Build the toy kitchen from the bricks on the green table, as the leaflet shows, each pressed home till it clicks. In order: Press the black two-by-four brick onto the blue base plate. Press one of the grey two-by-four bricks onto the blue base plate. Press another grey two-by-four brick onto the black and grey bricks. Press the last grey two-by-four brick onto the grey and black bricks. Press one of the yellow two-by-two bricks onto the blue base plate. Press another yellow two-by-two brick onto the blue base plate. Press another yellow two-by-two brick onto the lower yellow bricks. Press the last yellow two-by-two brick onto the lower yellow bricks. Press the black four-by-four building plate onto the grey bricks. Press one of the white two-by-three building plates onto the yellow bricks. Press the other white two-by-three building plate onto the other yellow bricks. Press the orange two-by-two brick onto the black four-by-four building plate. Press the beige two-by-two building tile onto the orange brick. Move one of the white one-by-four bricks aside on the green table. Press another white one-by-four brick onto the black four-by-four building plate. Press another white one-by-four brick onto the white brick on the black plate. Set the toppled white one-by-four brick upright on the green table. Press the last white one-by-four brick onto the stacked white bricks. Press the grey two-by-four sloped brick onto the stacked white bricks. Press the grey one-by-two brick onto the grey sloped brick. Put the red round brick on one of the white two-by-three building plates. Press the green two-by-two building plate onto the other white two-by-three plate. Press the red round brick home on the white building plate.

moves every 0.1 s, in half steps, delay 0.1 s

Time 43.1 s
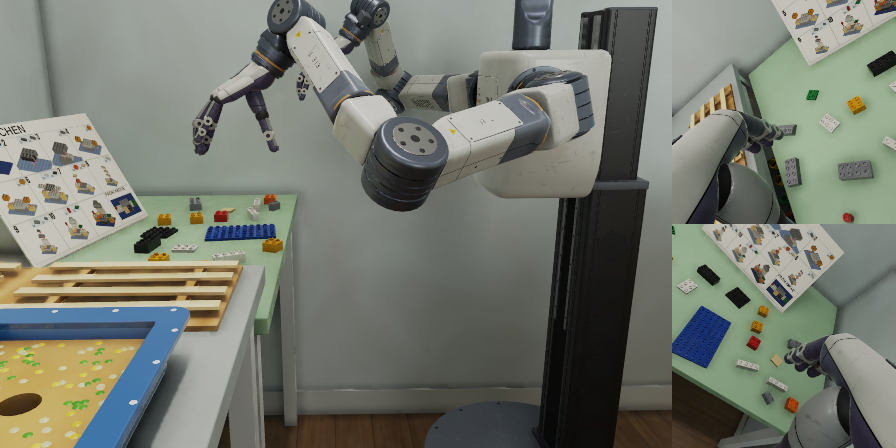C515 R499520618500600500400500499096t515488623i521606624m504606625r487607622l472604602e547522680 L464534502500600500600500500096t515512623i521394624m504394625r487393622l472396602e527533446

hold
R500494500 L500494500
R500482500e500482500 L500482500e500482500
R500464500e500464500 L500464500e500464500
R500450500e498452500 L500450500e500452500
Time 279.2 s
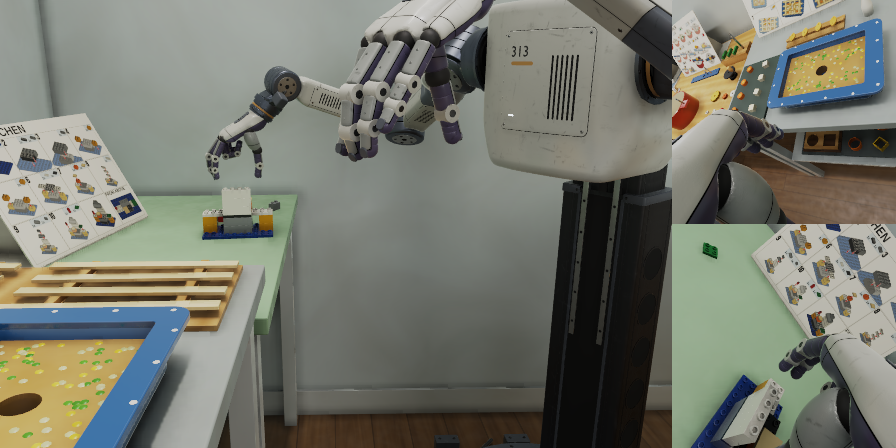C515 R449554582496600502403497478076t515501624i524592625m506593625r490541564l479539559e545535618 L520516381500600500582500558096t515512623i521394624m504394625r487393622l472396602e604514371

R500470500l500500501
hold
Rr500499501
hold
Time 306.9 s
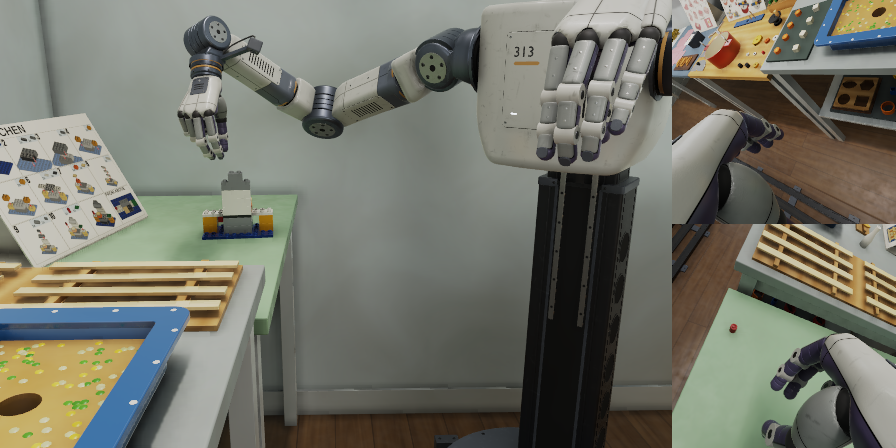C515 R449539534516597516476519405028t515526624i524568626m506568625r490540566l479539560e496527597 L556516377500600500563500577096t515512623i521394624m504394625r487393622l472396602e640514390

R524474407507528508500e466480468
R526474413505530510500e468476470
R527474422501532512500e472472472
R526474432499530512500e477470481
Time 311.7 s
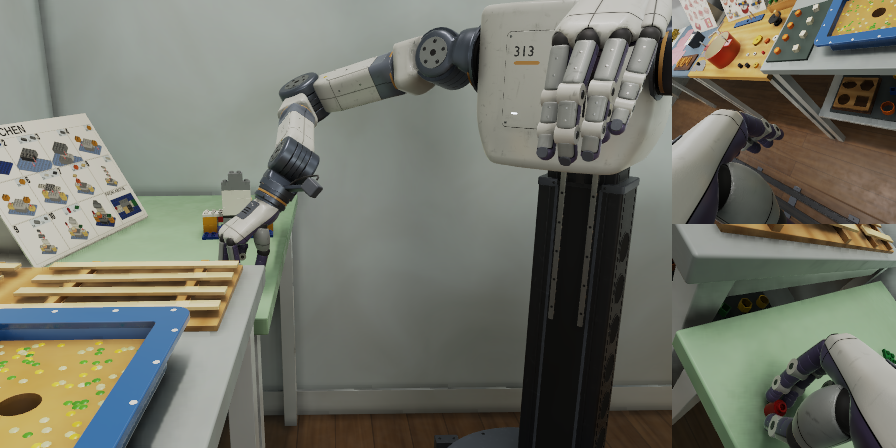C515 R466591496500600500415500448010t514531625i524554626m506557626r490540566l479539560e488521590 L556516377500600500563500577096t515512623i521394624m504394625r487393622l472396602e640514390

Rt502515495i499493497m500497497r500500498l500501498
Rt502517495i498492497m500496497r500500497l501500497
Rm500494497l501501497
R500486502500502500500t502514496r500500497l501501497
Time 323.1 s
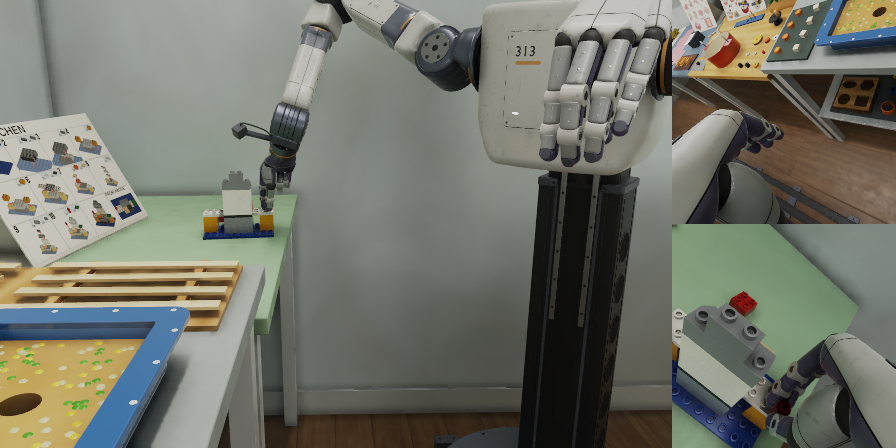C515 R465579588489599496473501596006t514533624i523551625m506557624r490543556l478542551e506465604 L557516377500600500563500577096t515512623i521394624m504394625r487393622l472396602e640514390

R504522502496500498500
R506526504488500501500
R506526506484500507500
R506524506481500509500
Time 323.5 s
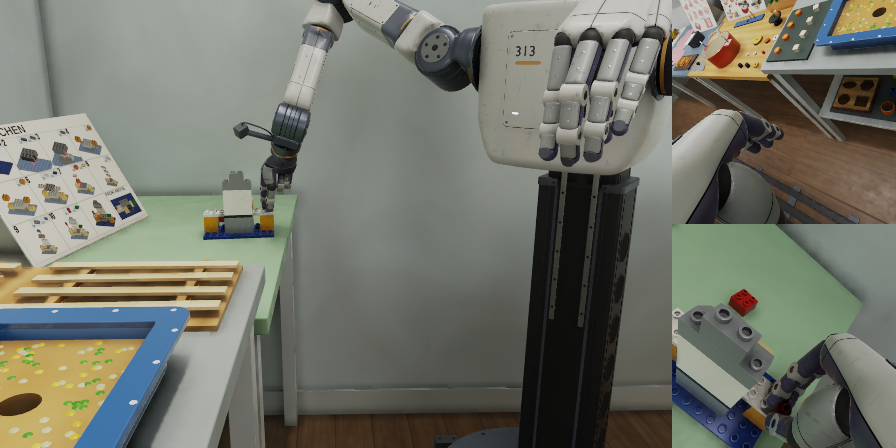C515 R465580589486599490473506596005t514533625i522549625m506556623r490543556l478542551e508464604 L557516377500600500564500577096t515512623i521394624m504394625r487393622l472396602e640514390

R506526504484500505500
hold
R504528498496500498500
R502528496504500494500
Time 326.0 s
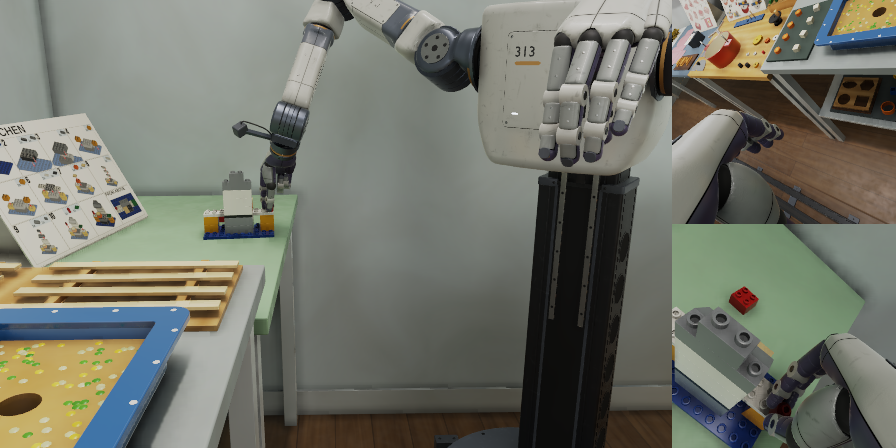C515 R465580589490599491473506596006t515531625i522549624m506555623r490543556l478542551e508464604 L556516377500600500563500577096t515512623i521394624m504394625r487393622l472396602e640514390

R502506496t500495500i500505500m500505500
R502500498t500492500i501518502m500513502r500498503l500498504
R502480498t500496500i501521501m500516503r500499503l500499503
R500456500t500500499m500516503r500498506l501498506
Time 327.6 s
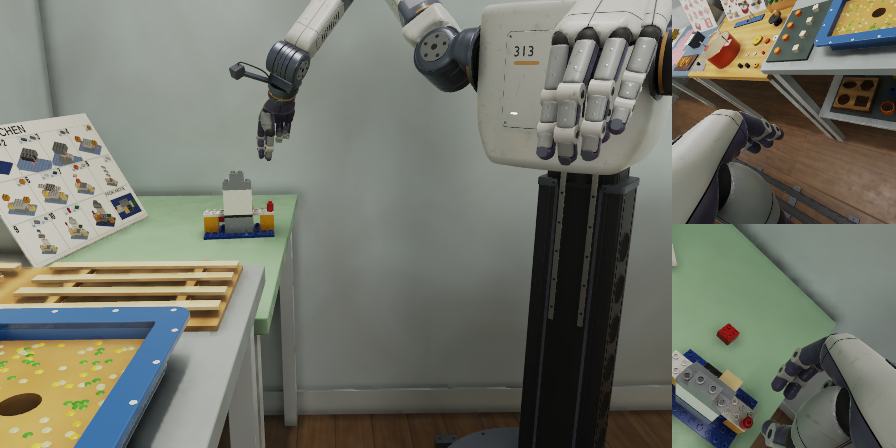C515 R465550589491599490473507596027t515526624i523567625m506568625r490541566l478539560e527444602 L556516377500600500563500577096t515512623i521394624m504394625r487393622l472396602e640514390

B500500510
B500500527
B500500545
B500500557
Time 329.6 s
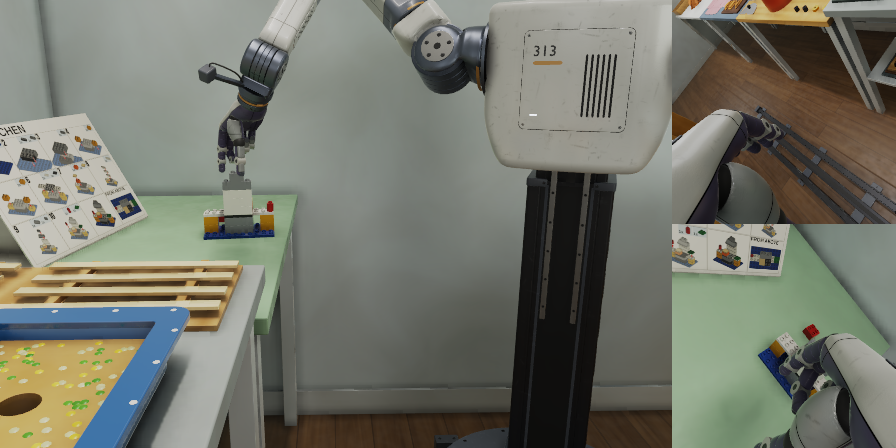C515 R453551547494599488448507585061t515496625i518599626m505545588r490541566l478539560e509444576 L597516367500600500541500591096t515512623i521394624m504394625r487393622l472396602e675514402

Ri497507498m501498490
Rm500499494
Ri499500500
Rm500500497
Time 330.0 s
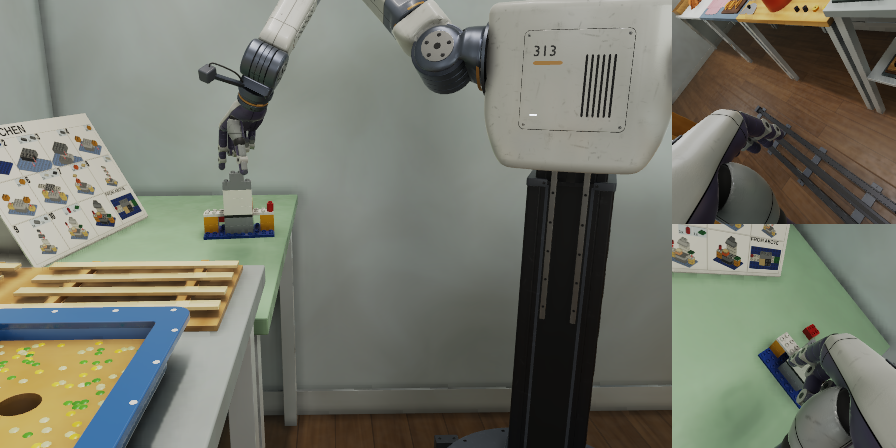C515 R453551547494599488448507585071t515488623i515605624m506544575r490541566l478539560e509444576 L597516367500600500541500591096t515512623i521394624m504394625r487393622l472396602e675514402

R490494495500496500500t500515501i500489501
R473482486500488500500t500516501
R448480473502476500500t500514498i500487499
R420490459504462498500t500509493i500488489
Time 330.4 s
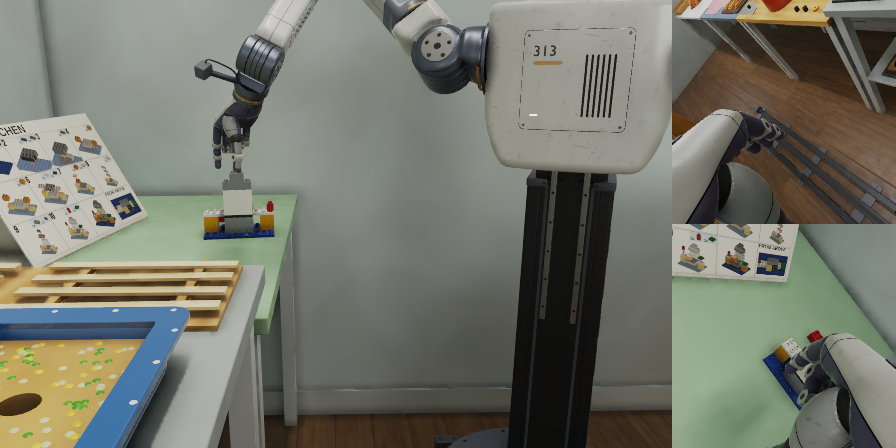C515 R448548545495599488442507581050t515503624i515592625m506543574r490541566l478539560e508445576 L597516367500600500541500591096t515512623i521394624m504394625r487393622l472396602e675514402

R403506450504450498500t501511485i501486482
R397516447504442498500t500510485i501489485
R401522450504438500500t500504491i501497492
R407526452504436502500t499502497i500499500
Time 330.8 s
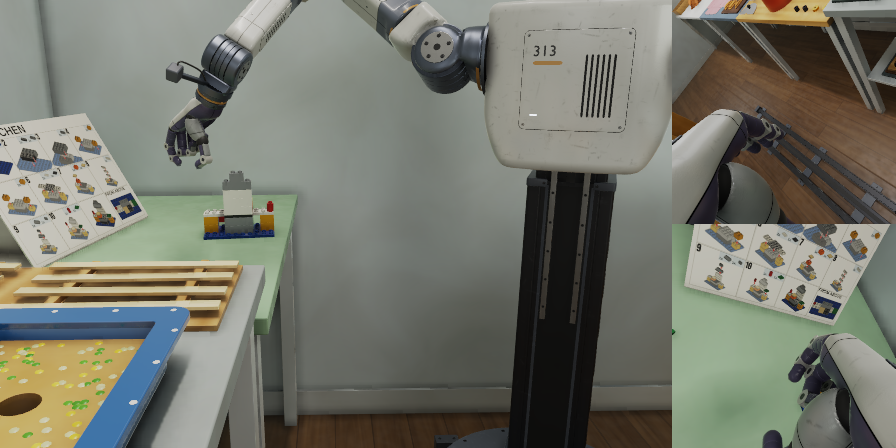C515 R427551533501600491413506549030t516515608i516577607m506543574r490541566l478539560e498453574 L597516367500600500541500591096t515512623i521394624m504394625r487393622l472396602e675514402

R413530454504434502500t501508497i501494498m500500498r500500498l501500498
R417534457504436502500t500502500i500497500m500500499r500499500l501500500
R420538459504436504500t501506498i501493498m500500498r500500498l501500498
R422542459504434504500t500498500i500503501m500500501r500500501l500500501
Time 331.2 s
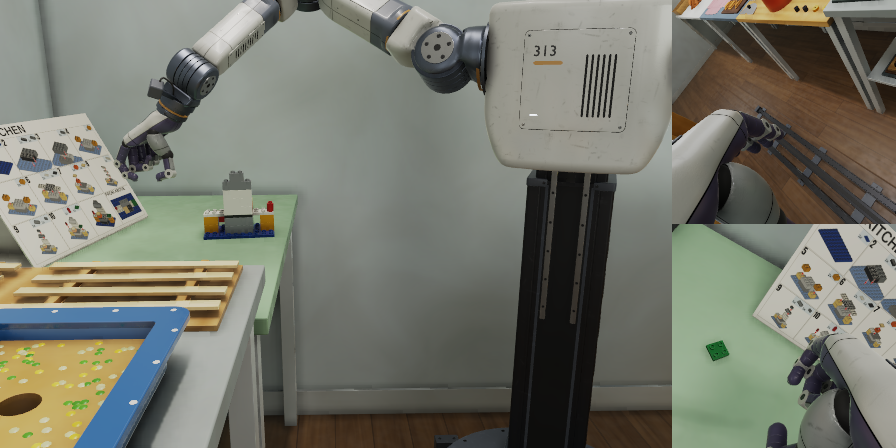C515 R412557526504600494401504513024t516519607i517573607m506544573r490540565l479539559e489464572 L597516367500600500541500591096t515512623i521394624m504394625r487393622l472396602e675514402

R424548461504436504500r500500501
R428552463502438504500i499505501
R432558466502442506500t500498500
R440566468502446506500
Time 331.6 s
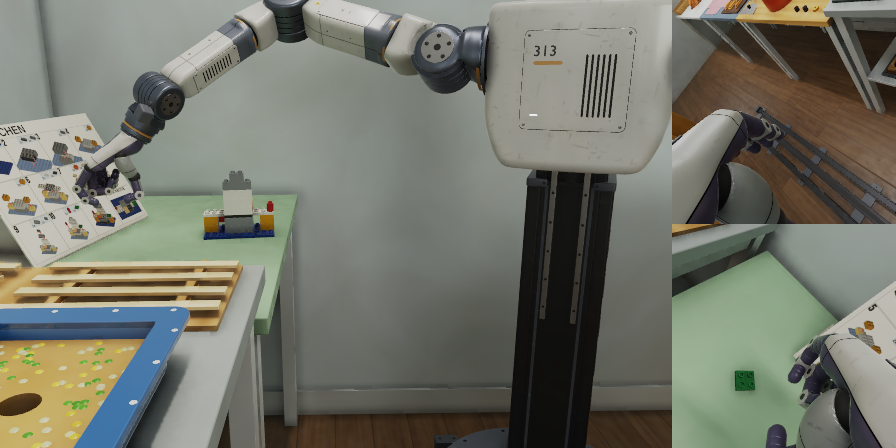C515 R398567518503600498405503470027t516518607i516576608m506544574r490540566l479539559e480481569 L597516367500600500541500591096t515512623i521394624m504394625r487393622l472396602e675514402

R444574470502448504500
R453584475502450504500
R461592478502452506500
R477584487502464506500
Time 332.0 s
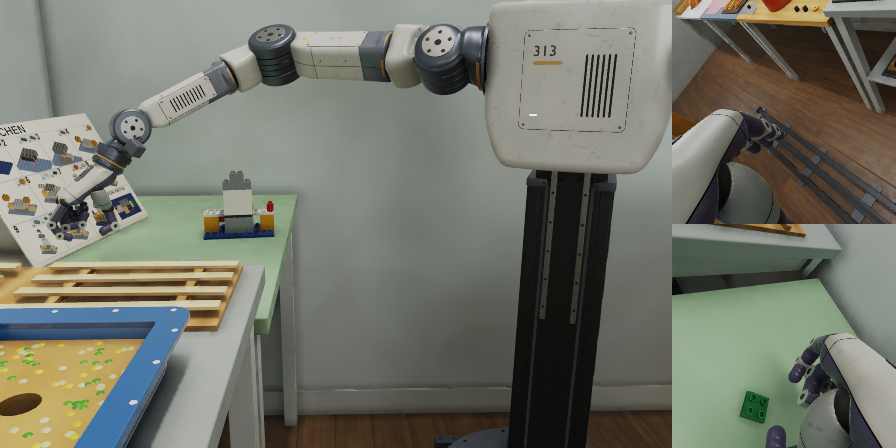C515 R388583513502600500420501440028t516517607i516577608m506544574r490540566l479539559e474502560 L597516367500600500541500591096t515512623i521394624m504394625r487393622l472396602e675514402

R488566493500476504500
R496536500
R500516500
R502502500
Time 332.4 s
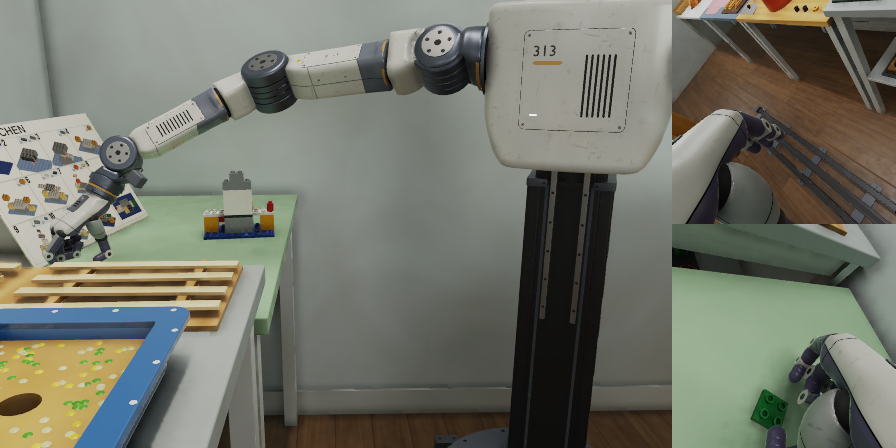C515 R387592512500600499427500432028t516517607i516577608m506544574r490540566l479539559e473510555 L597516367500600500541500591096t515512623i521394624m504394625r487393622l472396602e675514402

hold
hold
R500508502502498500500
R500518502
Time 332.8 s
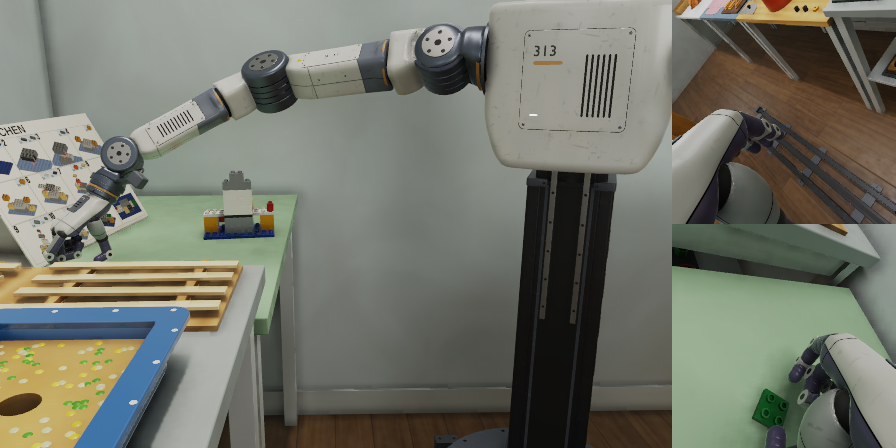C515 R387592513500600500427500432028t516517607i516577608m506544574r490540566l479539559e473510555 L597516367500600500541500591096t515512623i521394624m504394625r487393622l472396602e675514402

R502528502
R500530502
R500520500
hold
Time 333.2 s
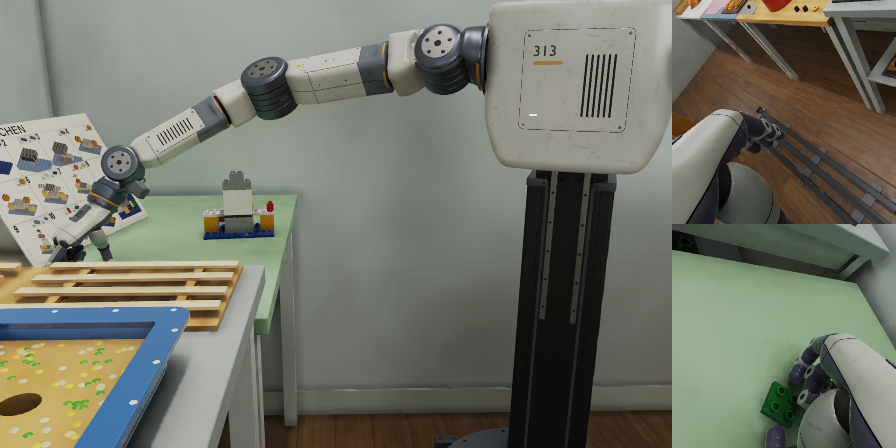C515 R387597513500600500427500431028t516517607i516577608m506544574r490540566l479539559e473514553 L597516367500600500541500591096t515512623i521394624m504394625r487393622l472396602e675514402

hold
hold
Rt500505500i500495500
hold
Ri501495500
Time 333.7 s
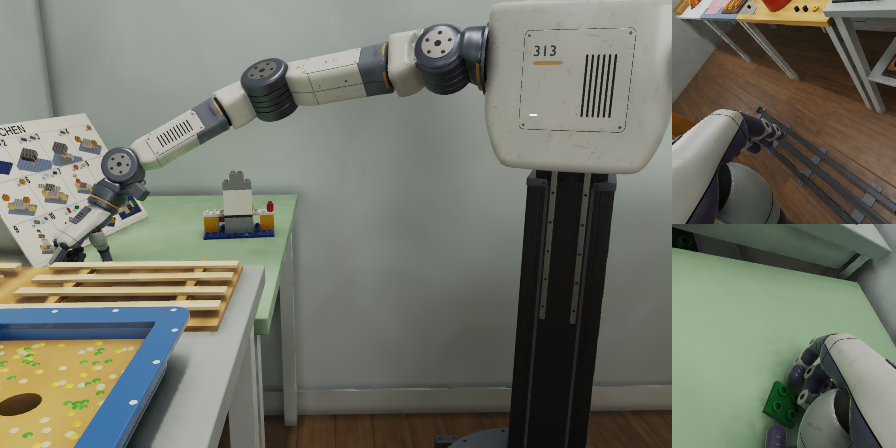C515 R387597513500600500427500431022t516521607i517572608m506544574r490540566l479539559e473514553 L597516367500600500541500591096t515512623i521394624m504394625r487393622l472396602e675514402

Ri501495500
Rt501501500i501495500
Rt500498500i500495500
Rt499496500i500495500
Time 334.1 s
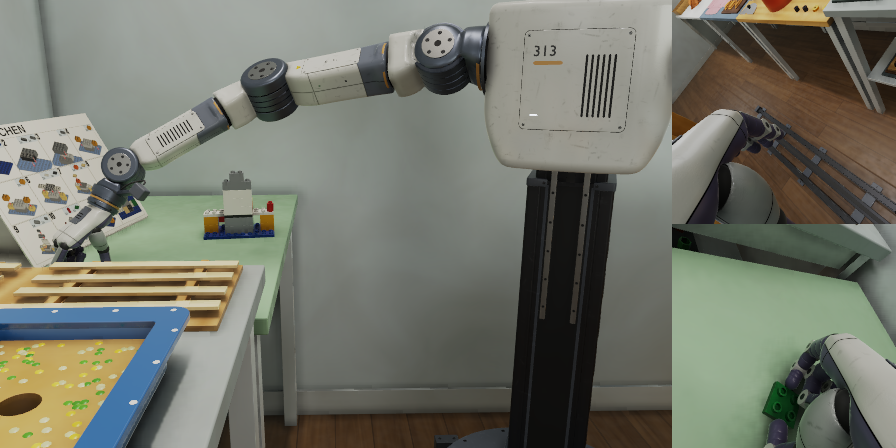C515 R387597513500600500427500431018t517522607i517567608m506544574r490540566l479539559e473514553 L597516367500600500541500591096t515512623i521394624m504394625r487393622l472396602e675514402

Rt499496500i500495500
Rt500498500i501495500
Ri500495500
R500502500i500495500
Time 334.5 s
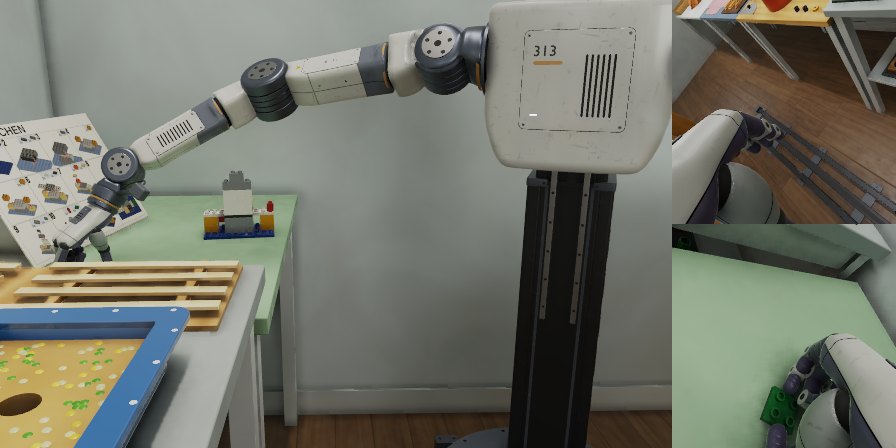C515 R387597513500600500427500431019t516518607i518561608m506543574r490540566l479539559e473514553 L597516367500600500541500591096t515512623i521394624m504394625r487393622l472396602e675514402

Rt500502499i500499499
Rt500505499i501497498m500500498r500500498l500500498
R500504500m500500497r500500497
Rt500505499i501495498m500500497l501500497
Ri501493497m500500497r500500497
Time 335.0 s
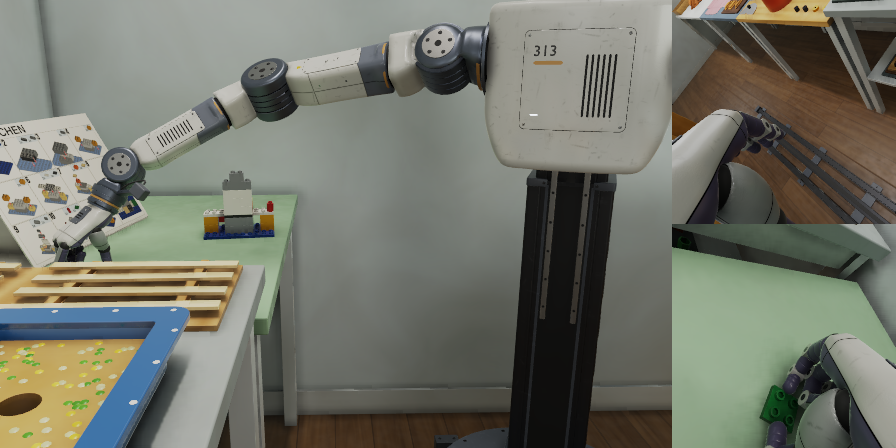C515 R387597513500600500427500431017t517521607i518563609m506544571r490540563l479539557e473514553 L597516367500600500541500591096t515512623i521394624m504394625r487393622l472396602e675514402

Rt500504498m500500497r500500497l501501498
R500504498m500500497l500500498
Rm500500497r500500497l500500498
hold
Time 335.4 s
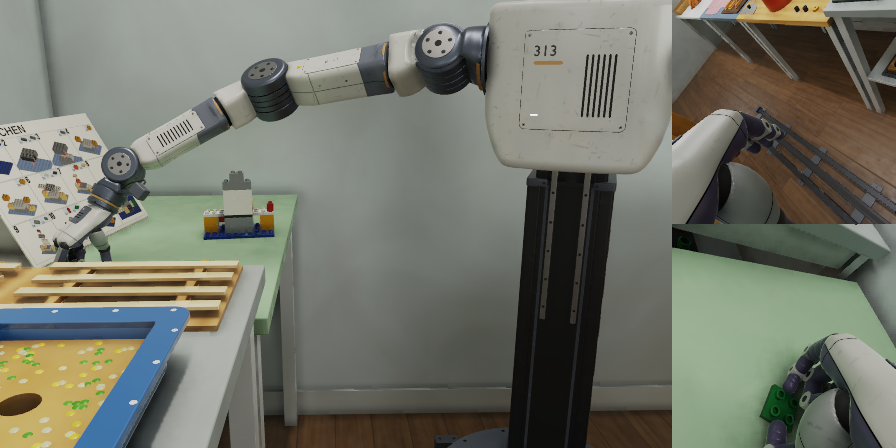C515 R387597513500600500427500431017t517522607i518563609m506544567r490540560l479540554e473514553 L597516367500600500541500591096t515512623i521394624m504394625r487393622l472396602e675514402

Rm500500497r500501497l500501498
hold
hold
R500496500t499503498m500501498r499501499l500501498
R500490500
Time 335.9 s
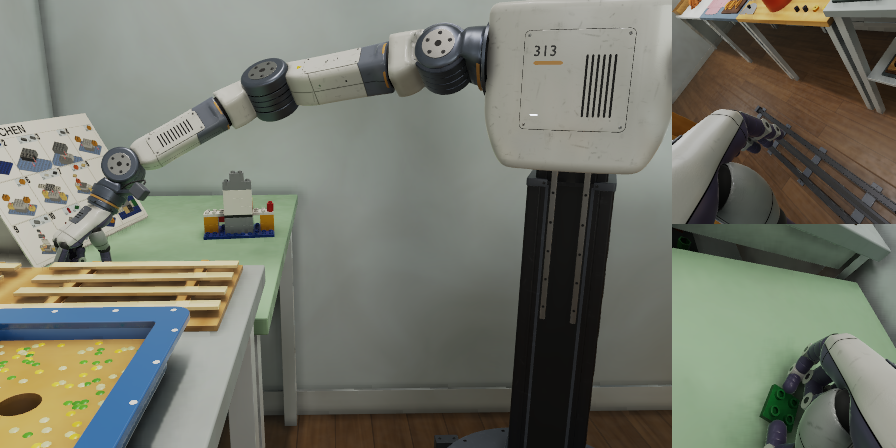C515 R387597513500600500427500431017t517522607i518563609m506544565r491541557l479541553e473514553 L597516367500600500541500591096t515512623i521394624m504394625r487393622l472396602e675514402

R500482500
R500480500r500501499
R500484500
hold
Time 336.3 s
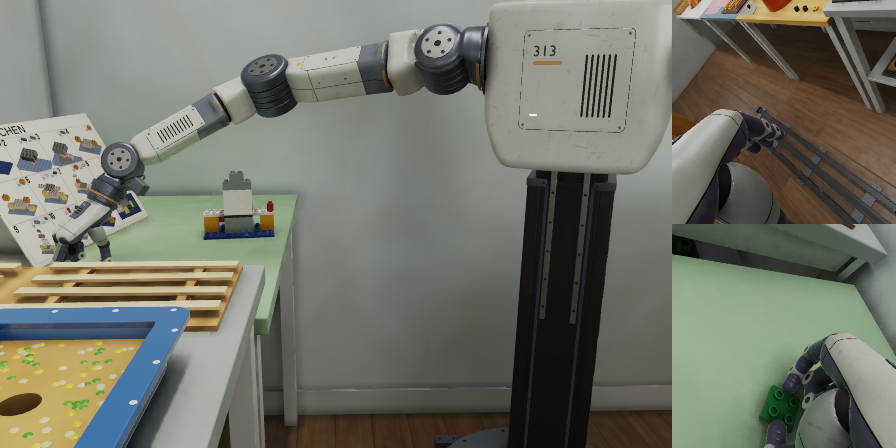C515 R387594513500600500427500431017t517522607i518563609m506545563r490542556l478542551e473511555 L597516367500600500541500591096t515512623i521394624m504394625r487393622l472396602e675514402

hold
hold
B496499495
B486494482
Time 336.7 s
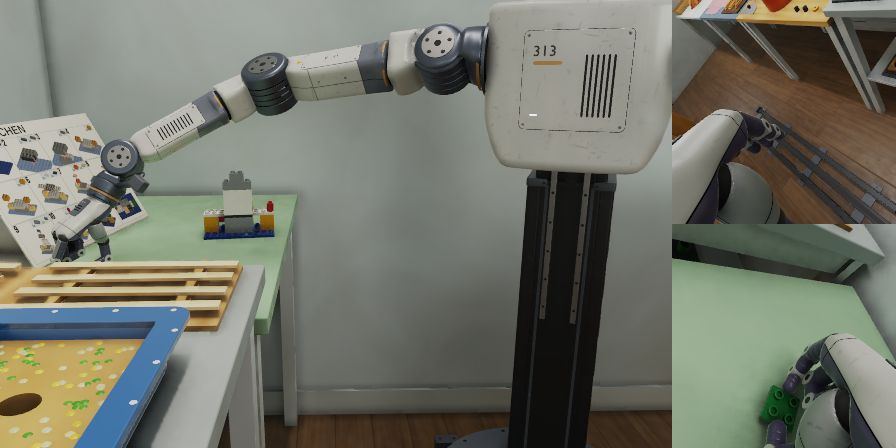C515 R387594513500600500427500431017t517522607i518563609m506545563r490542556l478542551e473511556 L597516367500600500541500591096t515512623i521394624m504394625r487393622l472396602e674514402

B472486465
B459480449
B452476441
B453473441
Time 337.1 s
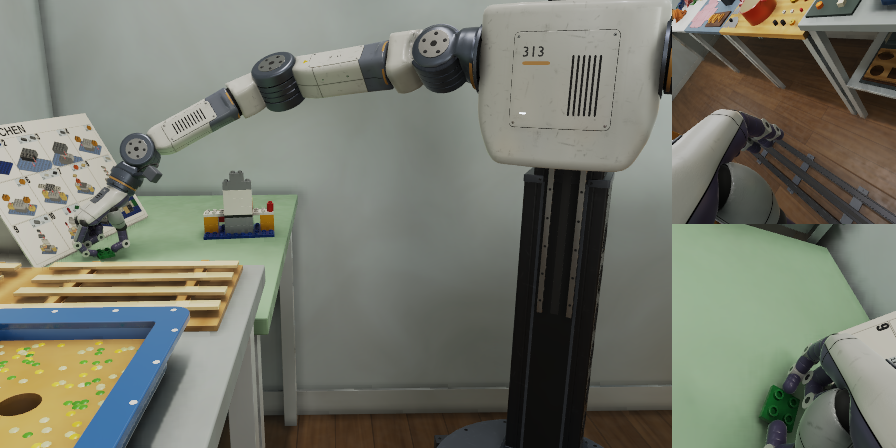C515 R387594554500600501420500440018t517522607i518563609m506545563r490542556l478542551e479511592 L579516384500600501551499586096t515512623i521394624m504394625r487393622l472396602e657514412

B460474447
B471480459
B485489477
hold
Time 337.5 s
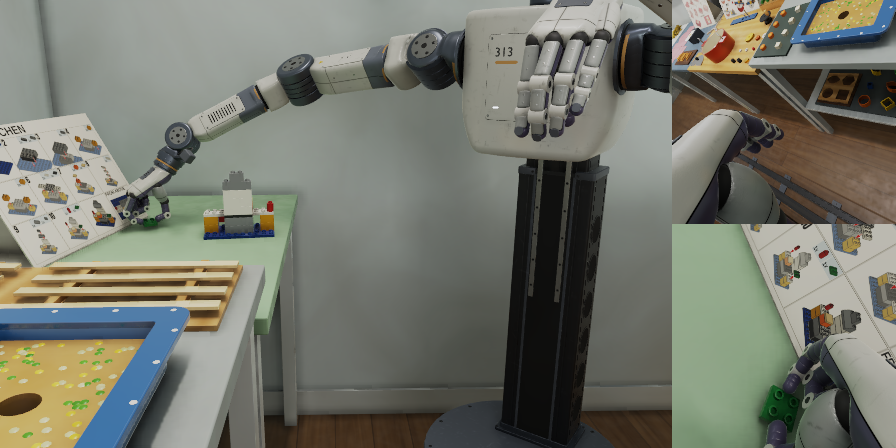C515 R392594606500600500412500453017t517522607i518563609m506545563r490542556l478542551e486511624 L557515411500600500563500578096t515512623i521394624m504394625r487393622l472396602e640514424

hold
hold
hold
hold
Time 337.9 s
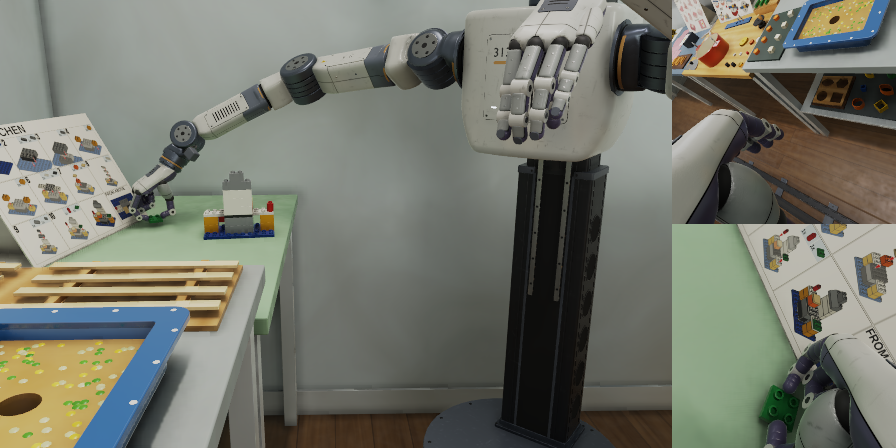C515 R392593604500600501412500453018t517522607i518563609m506545563r490542556l478542551e486511623 L557516409500600500563500578096t515512623i521394624m504394625r487393622l472396602e641514423

hold
hold
hold
hold
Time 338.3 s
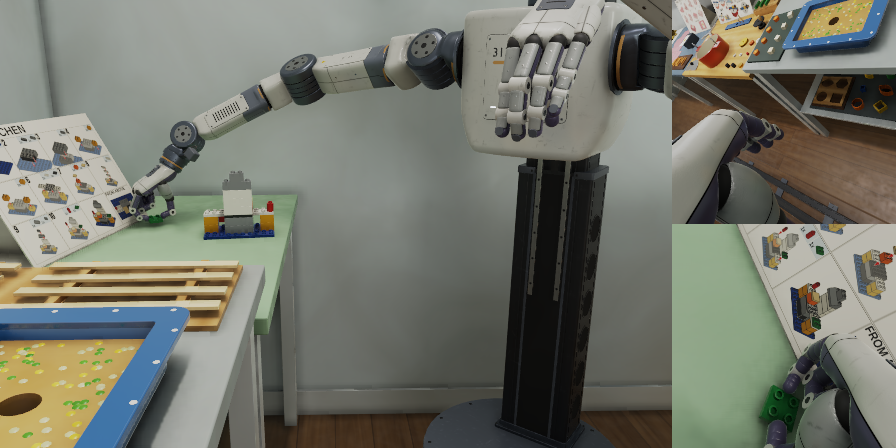C515 R392594605500600500412500453018t517522607i518563609m506545563r490542556l478542551e486511624 L557516410500600500563500578096t515512623i521394624m504394625r487393622l472396602e641514423

hold
R500484500500496500500
R504464498500492500500
R517448491498480500500
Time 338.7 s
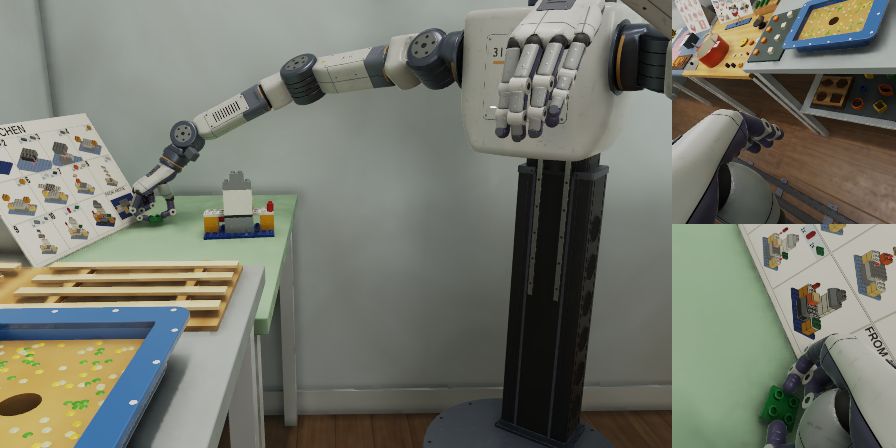C515 R392592606500600500413500451018t517522607i518563609m506545563r490542556l478542551e486509625 L557516410500600500563500578096t515512623i521394624m504394625r487393622l472396602e641514423

R531446486496470498500
R539452482496464498500
R541462481496462496500
R544472477496460496500t498503498i501492495r500501500
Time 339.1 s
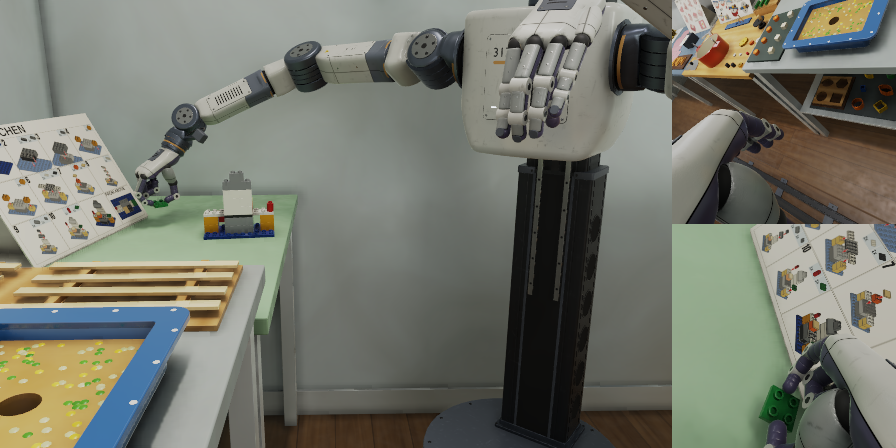C515 R398582603501600499424500435017t517522607i518563609m506545563r490542556l478542551e489501629 L557516410500600500563500578096t515512623i521394624m504394625r487393622l472396602e641514423

R544478477496460496500
R545484479496460496500
R543486481496460496500
R543490479498460496500
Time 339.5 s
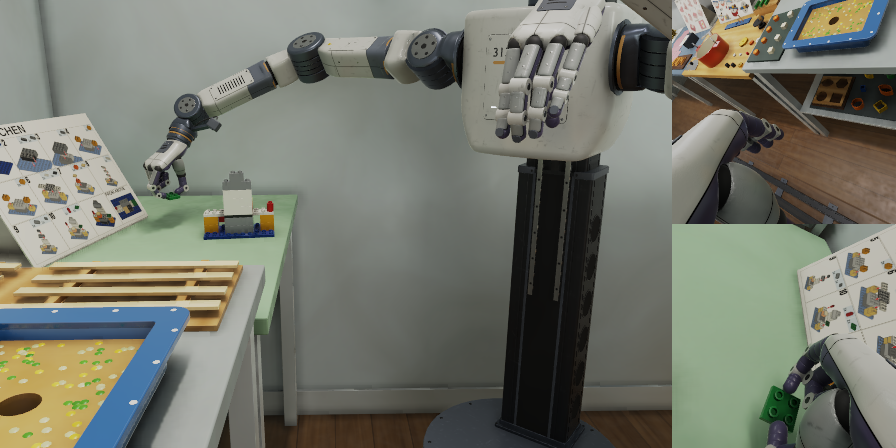C515 R407577598504600498445500417018t516522607i518564608m506545563r490543556l478542551e490498631 L557516410500600500563500578096t515512623i521394624m504394625r487393622l472396602e641514423

R544492477498460496500
R544494477498460496500
R546496477498460494500
R548498477498462494500
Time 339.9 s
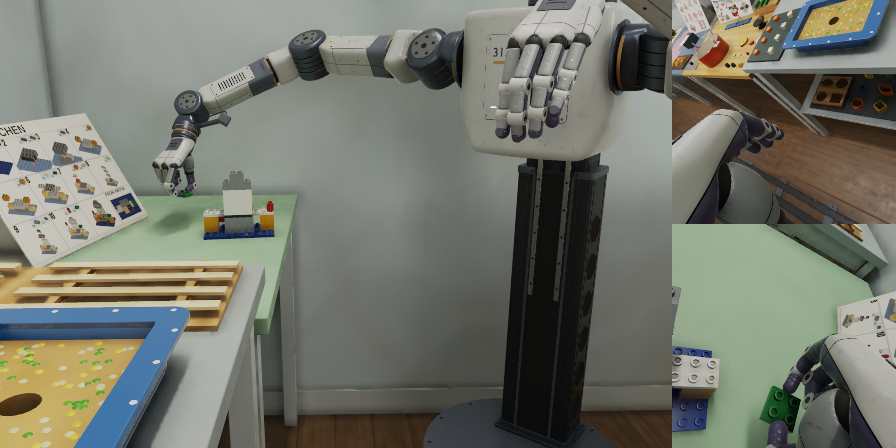C515 R416576594506600498470500405018t516522607i518564608m506545563r490543556l478542551e490497631 L557516410500600500563500578096t515512623i521394624m504394625r487393622l472396602e641514423

R550500475498462496500
R554506473498462496500
R556514471500462496500
R546526477500470496500
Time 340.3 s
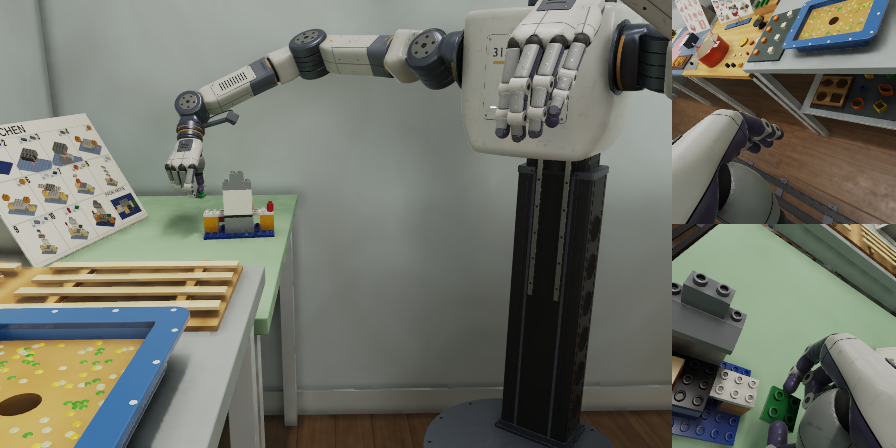C515 R427577589510600499496500400018t516522607i518564608m506545563r490543556l478542551e491496631 L557516410500600500563500578096t515512623i521394624m504394625r487393622l472396602e641514423

R531534484500478496500
R514526493
R504510498500496498500
hold
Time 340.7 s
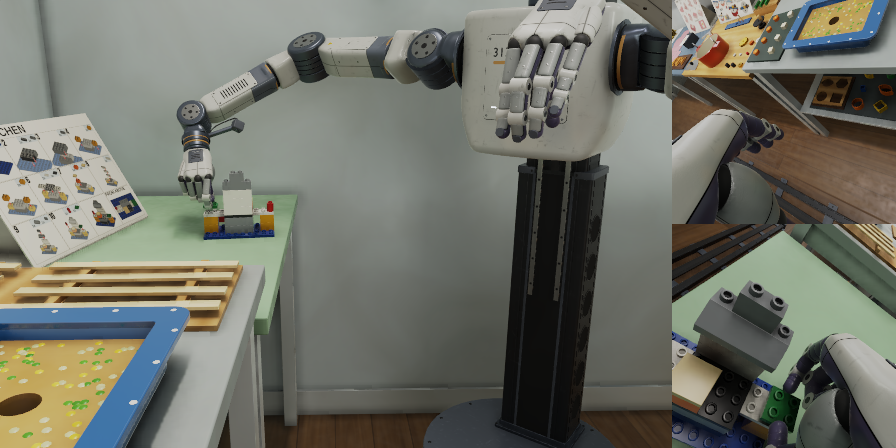C515 R432582586512599501510500400018t516522607i518564608m506545563r490543556l478542551e490499630 L557516410500600500563500578096t515512623i521394624m504394625r487393622l472396602e641514423

hold
R500500500
R500504498502500498500
R498508498506502496500
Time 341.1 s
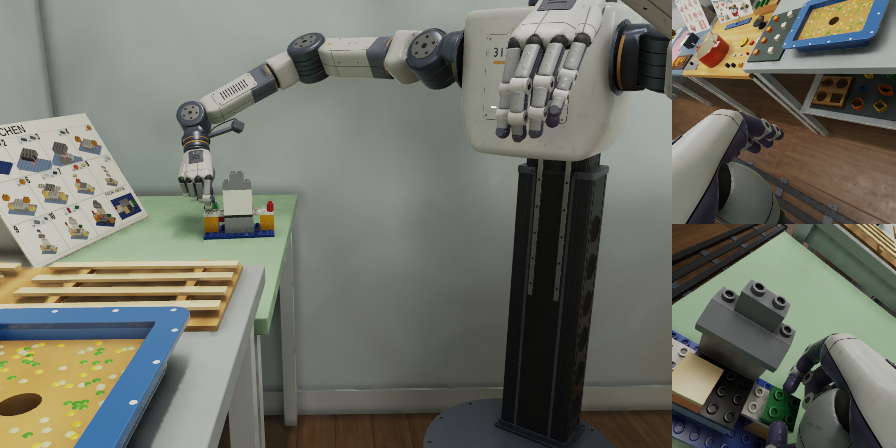C515 R432582586512599502510500400018t516522607i518564608m506545563r490543556l478542551e490499630 L557516410500600500563500578096t515512623i521394624m504394625r487393622l472396602e641514423

R496510498506502496500
R498510498504502498500
R500508498
hold
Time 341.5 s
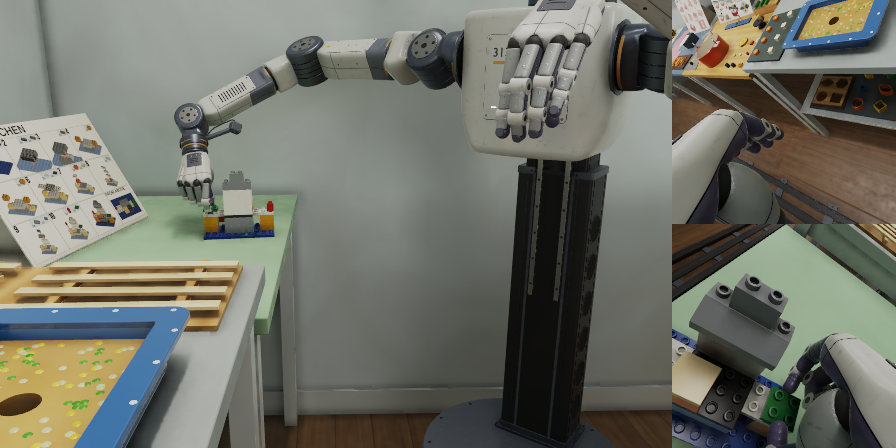C515 R432583586514599504509503400018t516522607i518563608m506545563r490543556l478542551e489501629 L557516410500600500563500578096t515512623i521394624m504394625r487393622l472396602e641514423

hold
R500506500t499507497i502488495
R500512500t500511496i503485493
R500516500
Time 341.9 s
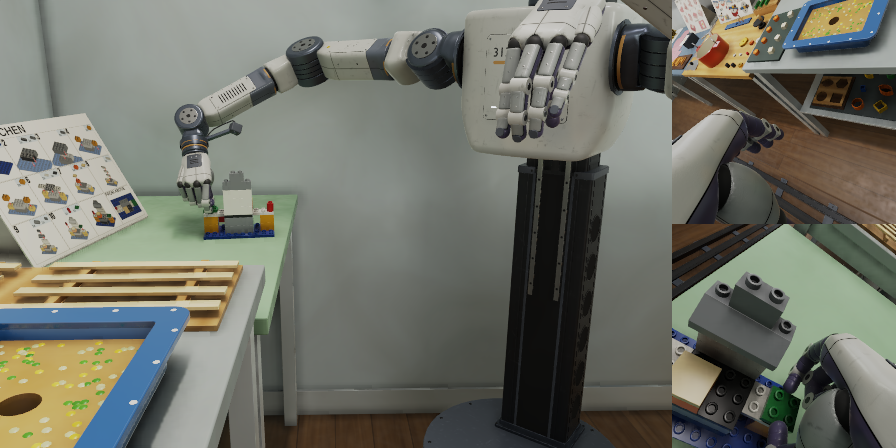C515 R432584586514599504508503400017t516522608i518564608m506545563r490543556l478542551e489501629 L557516410500600500563500578096t515512623i521394624m504394625r487393622l472396602e641514423

R500520500
R502520500
R502520500
R502522500
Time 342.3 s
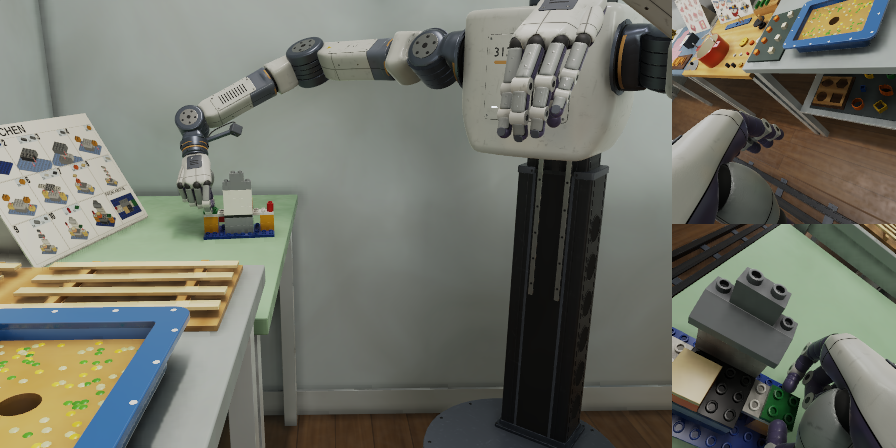C515 R432584586513599504508503400017t516523608i519564608m506545563r490543556l478542551e489501629 L557516410500600500563500578096t515512623i521394624m504394625r487393622l472396602e641514423

R502524498
Rt501511495i502485493
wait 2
R498504500t500506498i500492497
R500504498t499500500i500499500
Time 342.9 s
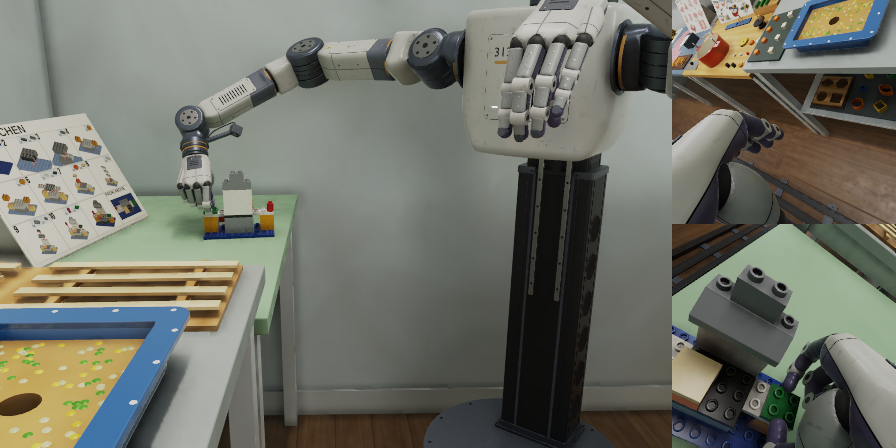C515 R432584586514599505509504400017t517523608i518565609m506545563r490543556l478542551e488502629 L557516410500600500563500578096t515512623i521394624m504394625r487393622l472396602e641515423

Rt500497500i500502500
Rt499495500i500504500
R502502500t498489503i499514499m500499503r500499502l500499501
R500496500t498485512i497522512m500500506r500500504l501497503
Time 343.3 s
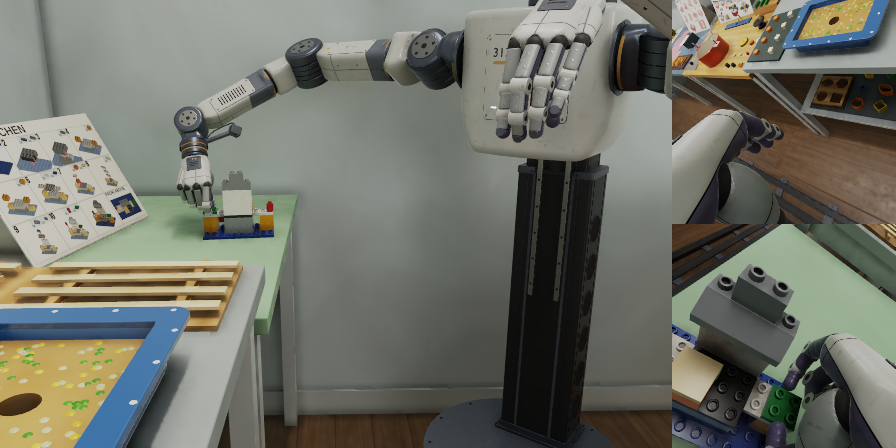C515 R432585586514599505509503400025t516517608i518570609m506544564r490543557l478541551e488502629 L557516410500600500563500578096t515512623i521394624m504394625r487393622l472396602e641514423

R500482502t499481516i497529517m500499507r500499504l500498505
R500466500t500482513i498519514m500500506
R500446500t502489505i500507504m500500505r500497504l500500502
R498432500t500496501i500502500r500498504l500501503
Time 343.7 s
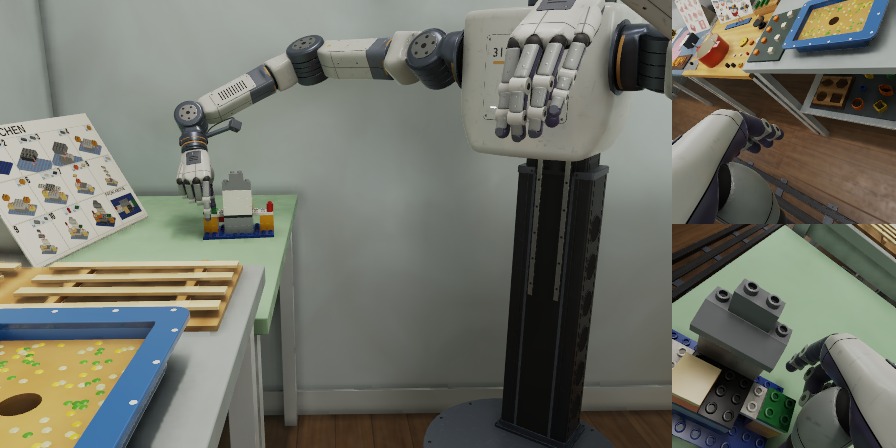C515 R432579586514599505509504400061t516495625i515598626m506544572r490541561l478539556e490499630 L557516410500600500563500578096t515512623i521394624m504394625r487393622l472396602e641514423

R496422502500500502500t500498499m500500502r500499505
R494420504t499498500r500500502l501500502
R490418503r500500502l501500501
R486420503
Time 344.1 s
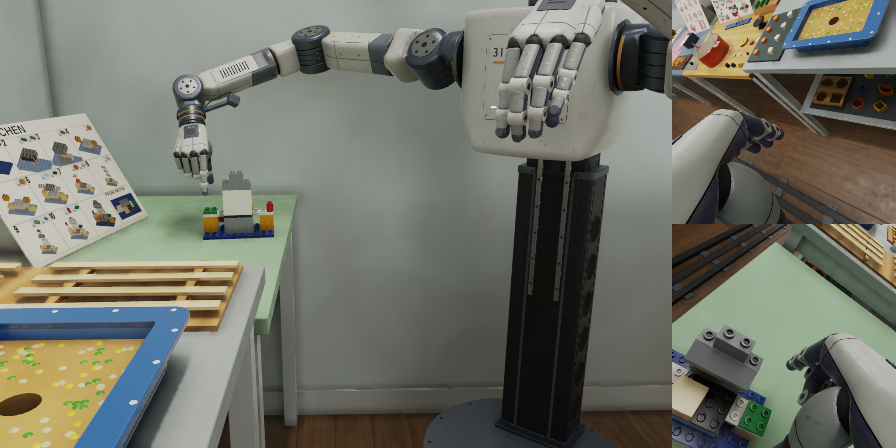C515 R430563586513599505509504400064t515493624i515601625m506544574r490540566l479540558e492493633 L557516410500600500563500578096t515512623i521394624m504394625r487393622l472396602e641514423

R480422505l500500501
R476422506
R469426508l500499501
R463430510
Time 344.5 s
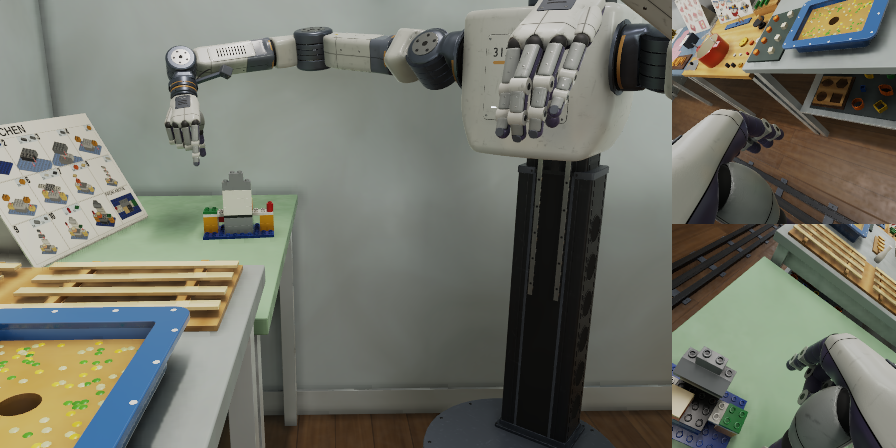C515 R426547588513599505509503400064t515493625i515601625m506544574r490540566l479539559e491494632 L557516410500600500563500578096t515512623i521394624m504394625r487393622l472396602e641514423

R459442511
R461460512
R469486508
R482506505
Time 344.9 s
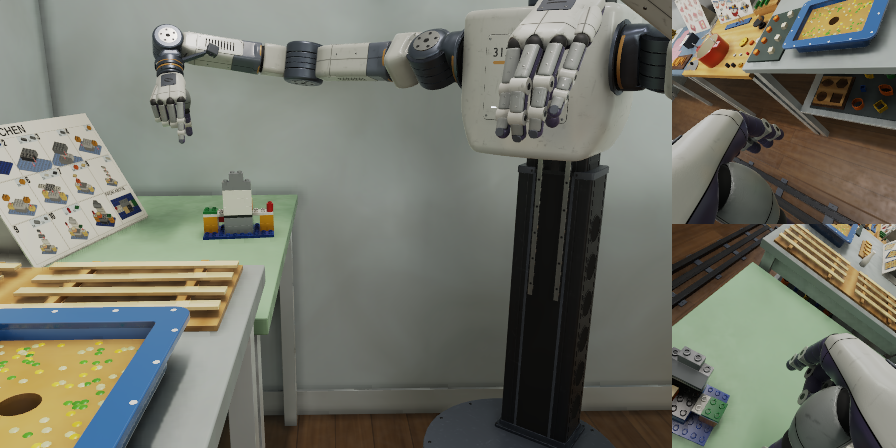C515 R418538590513599504508503400064t515493625i515601625m506544574r490540566l479539560e485504623 L557516410500600500563500578096t515512623i521394624m504394625r487393622l472396602e641514423

R492512503
hold
hold
R500500498
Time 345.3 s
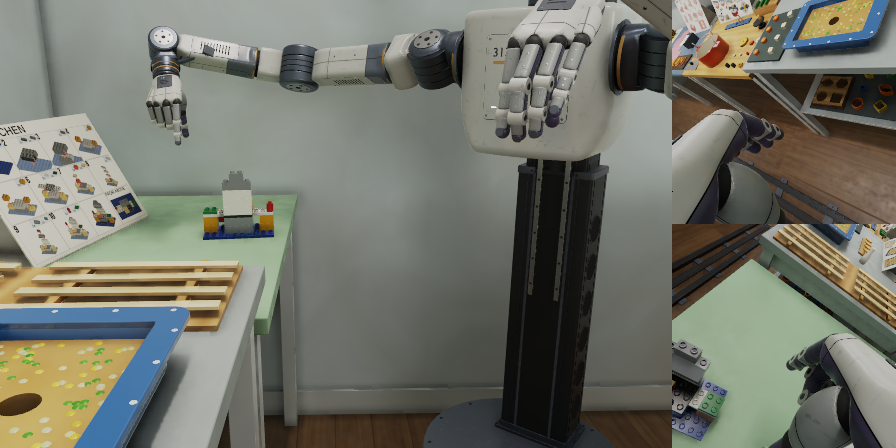C515 R417540590513599505509503400064t515493625i515601625m506544574r490540566l479539560e484505621 L557516410500600500563500578096t515512623i521394624m504394625r487393622l472396602e641514423

hold
Rt505503501i500502499m500500501
Rt531522500i502510496m499499515r500499506l500500501
Rt554550488i506529486m498528546r498507531l500500514
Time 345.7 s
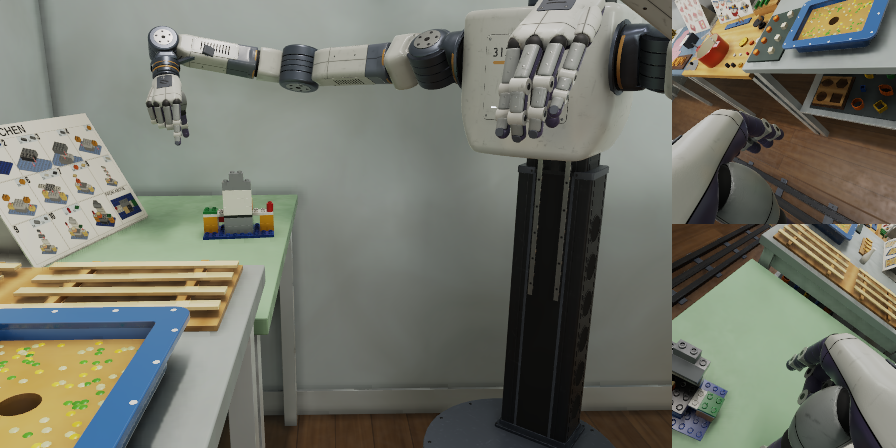C515 R417540590513599505509504400053t535505626i516604624m506542584r491539571l479539561e484505621 L557516410500600500563500578096t515512623i521394624m504394625r487393622l472396602e641514423

Rt552575468i509537478m497581544r494548553l493523540
Rt518583454i509532477m499602514r489592533l481566536
Rt487565460i506516486m500576486r491593499l481577512
Rt477535479i503508492m501532482r500554481l486556489
